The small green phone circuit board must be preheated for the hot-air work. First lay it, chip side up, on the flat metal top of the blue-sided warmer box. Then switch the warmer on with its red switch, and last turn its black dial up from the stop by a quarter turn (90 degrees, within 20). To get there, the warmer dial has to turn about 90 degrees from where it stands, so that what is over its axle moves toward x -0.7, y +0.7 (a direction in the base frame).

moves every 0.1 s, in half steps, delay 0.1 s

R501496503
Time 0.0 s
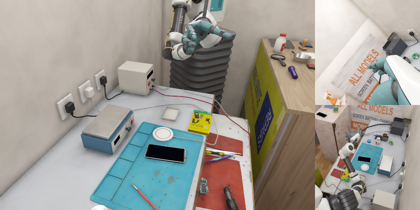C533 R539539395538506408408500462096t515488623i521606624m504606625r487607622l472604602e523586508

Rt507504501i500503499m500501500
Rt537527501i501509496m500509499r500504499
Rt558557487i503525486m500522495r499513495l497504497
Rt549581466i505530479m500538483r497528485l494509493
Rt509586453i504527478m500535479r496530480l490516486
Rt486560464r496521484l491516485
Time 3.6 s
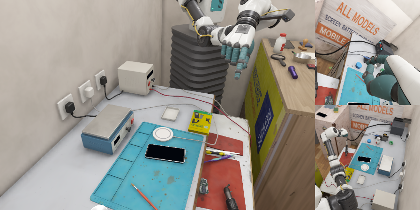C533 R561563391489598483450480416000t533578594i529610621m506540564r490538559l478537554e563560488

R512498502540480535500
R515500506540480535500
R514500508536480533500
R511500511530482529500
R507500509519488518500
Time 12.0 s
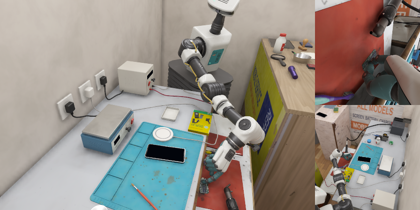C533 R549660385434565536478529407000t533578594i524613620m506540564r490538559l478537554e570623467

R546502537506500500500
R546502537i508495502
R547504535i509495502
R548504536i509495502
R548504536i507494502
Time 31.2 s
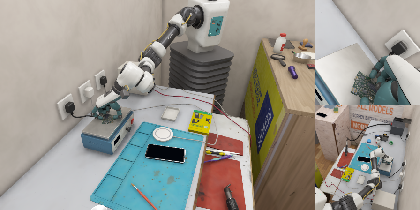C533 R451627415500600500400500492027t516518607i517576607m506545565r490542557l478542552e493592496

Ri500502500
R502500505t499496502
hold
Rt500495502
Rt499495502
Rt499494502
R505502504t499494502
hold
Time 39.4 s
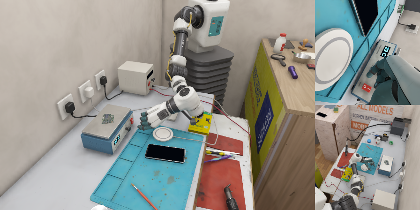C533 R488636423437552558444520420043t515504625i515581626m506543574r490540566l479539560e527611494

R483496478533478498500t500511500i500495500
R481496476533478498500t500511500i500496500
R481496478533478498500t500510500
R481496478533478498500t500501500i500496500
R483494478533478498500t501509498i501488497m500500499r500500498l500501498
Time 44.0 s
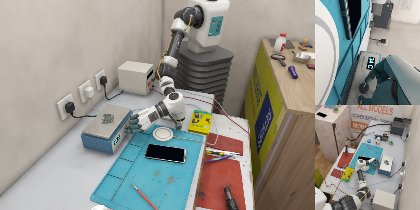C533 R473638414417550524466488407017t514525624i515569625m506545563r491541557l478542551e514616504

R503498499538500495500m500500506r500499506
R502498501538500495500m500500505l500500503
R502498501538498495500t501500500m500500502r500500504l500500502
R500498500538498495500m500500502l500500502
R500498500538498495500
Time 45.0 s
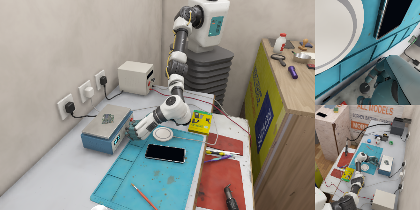C533 R473638413419529550470552420017t515524625i515570625m507543574r490540566l478539559e529600484

R501496503525496497500
R500496504511498498500
hold
hold
hold
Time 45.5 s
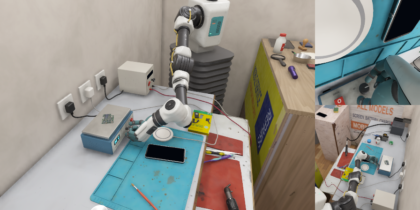C533 R473638413418524553472564428017t515524625i515570625m507543574r490540566l479539560e532593480

hold
hold
R502494507
hold
R501494509
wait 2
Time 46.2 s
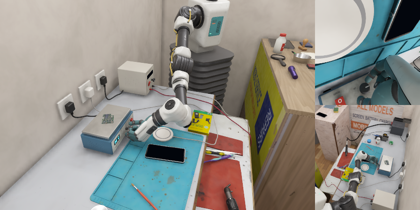C533 R473638413418524553472564428017t515524625i515570625m507543574r490540566l479539560e531595481

R500494504
Rt500506500i500495500
R501494503
R501496503t500505500i500494500
Rt500505500i500494500
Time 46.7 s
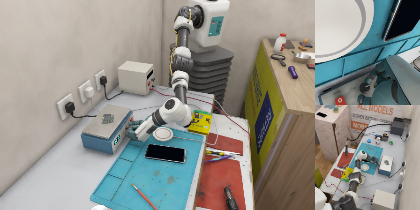C533 R473638413418524553472564428012t515528625i515567626m507543574r490540566l479539560e531594480

Rt500500499i501494500
Rt500502499i500498499
R502496505498500499500t500510497i501491497m500500499r500500498l500500499
Rt501518495i502485494m500500497r500500497l500500497
R502494505491500501500t502522493i503481493r500500497
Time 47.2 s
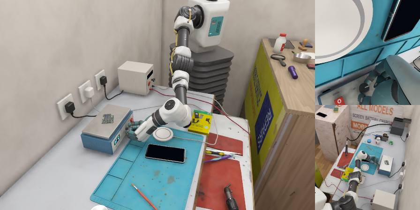C533 R473638413419524553472563428009t515529624i515563625m507543574r490540566l479539560e531594480

R502492505477502504500m500500497r500500497l501500497
R502492505466504506500m500500497r500500497
R502492505461504506500m500500497r500500497l500500498
R504492506461504506500m500500497r500500497l500500498
R504492506460502504500
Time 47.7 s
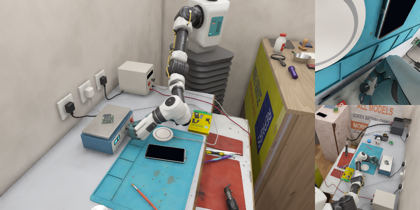C533 R472638413419533548468545417006t515531624i515562625m507544568r490540561l479540555e525605489

R504492506460502504500m500500497r500501497l500501498
R502492505460502504500
R502492505461502506500t503519494m500500497l500501498
R504492506461502506500m500501498r499501499
R504494506459500506500
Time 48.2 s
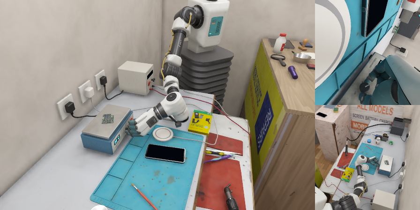C533 R472638414418543538466518408006t515532624i515562625m507544565r490541558l479541552e519612497

R503494503460500504500
R503494503467500502500t501509497i501490497
R503494503482500502500t500501500i500500501m500499500r501500500
Rt500498500i500502500
Rt500496500i500503500
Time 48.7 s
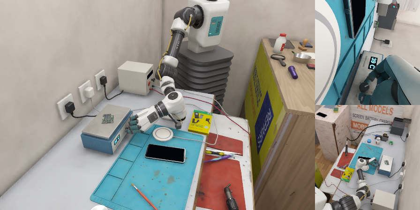C533 R473638414417550526465491407008t515531624i515563626m507544563r490541557l478541552e515616504

Rt500494500i500506499m500500502r500499502l500499502
Rt500494500i500506499m500500504r499500504
Rt500496500i500503500m499500508r499499503l500499505
R499496502r499501504l500499503
Rm500500506r500500504
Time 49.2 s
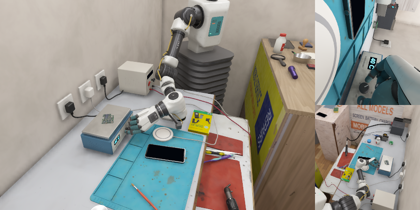C533 R473638414417549526466491407018t515524624i515570625m507543568r490541560l478540554e515616504

R504494501t500497500i500502500m500500502r500501503l501500502
R523482496m500500502r500500502
R545466489503500499500t500494500i500505500r500500502
R556446483509500499500t501492500i500508500l500500502
R554432482515500499500t501495500i500505500r500499501
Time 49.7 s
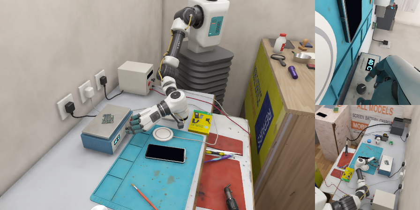C533 R478634412417550526466492406025t515519624i515574626m506543574r490541565l479539558e519615501

R549420484522500498500t500486500i500514500
R546414486525500497500t500495500i500504500
R544410487527500497500t500486500i500513500
R544414487527500497500t500486500i500514500
R529438492518500498500t500487500
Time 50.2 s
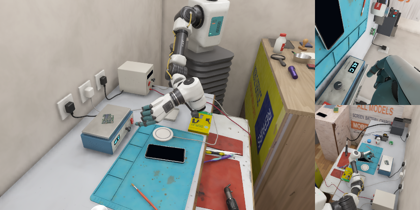C533 R488618409418546534466508406042t515507624i515586626m506543574r490540566l479539559e528609491

R513470499509500499500
hold
hold
hold
hold
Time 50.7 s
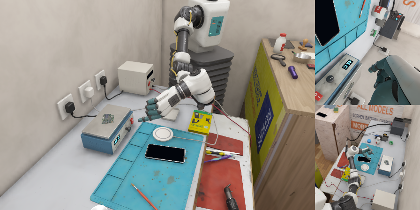C533 R492610408418543538466517408062t515494624i515599626m506543574r490540566l479539559e532604487

hold
R502496501
hold
R502496501
hold
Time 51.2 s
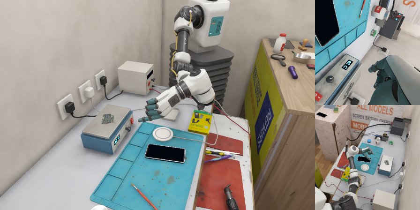C533 R492610407418543538466516408062t515494624i515599626m506543574r490540566l479539559e533604487

hold
hold
hold
hold
hold
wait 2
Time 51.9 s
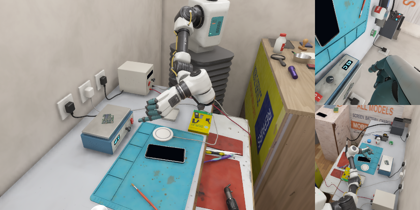C533 R492610407418543538466516407062t515494624i515599626m506543574r490540566l479539559e533604487

done
